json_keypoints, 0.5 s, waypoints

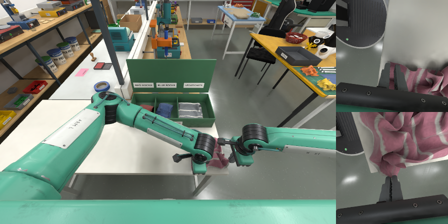R 360 -299 37, 1 0 -100, 100 -2 1, 2. L 336 -124 16, 1 0 -100, 100 -1 1, 10. Base. Head 0 49. Camera 133 -3 634, 66 0 -75, 0 -100 0
{"right": {"points": [359.0, -298.5, 157.2, 348.5, -298.6, 37.2, 370.9, -299.0, 37.3]}, "left": {"points": [335.1, -123.8, 135.6, 351.1, -124.0, 15.7, 321.1, -123.6, 15.5]}, "base": [0.0, 0.0, 0.000], "head": [-0.001, 0.849]}

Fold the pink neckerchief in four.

{"right": {"points": [358.8, -299.0, 156.5, 346.8, -298.6, 36.4, 372.3, -298.9, 36.6]}, "left": {"points": [342.1, -123.8, 143.2, 365.6, -123.9, 23.4, 319.6, -123.5, 23.1]}}
